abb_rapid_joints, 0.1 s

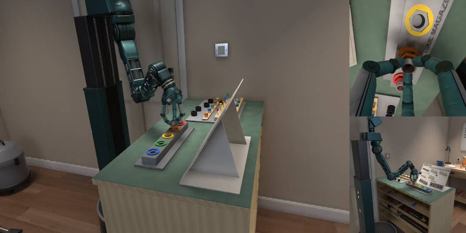R joints 34 18 113 14 -94 165, 447 -212 945, 0 1 -100, -98 21 0, 17, tips 0 -16 151, 16 9 151, -15 9 152. Torso joints 706. Base. Camera 905 -1141 1332, -41 85 -33, 91 42 -7
MoveAbsJ [33.9,18.3,113.3,14.3,-94.1,164.6], vmax, fine, tool0;
g_MoveTo 17.3;
Set_thumb [0.0,-15.5,151.4];
Set_index [15.6,9.0,151.3];
Set_middle [-14.9,8.6,151.9];
Set_torso [706.2];
Set_base [0.0,0.0,0.0];

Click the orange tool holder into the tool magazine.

MoveAbsJ [33.9,17.4,112.0,14.2,-91.8,164.0], vmax, fine, tool0;
g_MoveTo 16.7;
Set_thumb [0.0,10.1,134.8];
Set_index [-18.4,-6.0,126.3];
Set_middle [19.0,-8.4,127.0];
Set_base [-0.1,0.0,0.0];
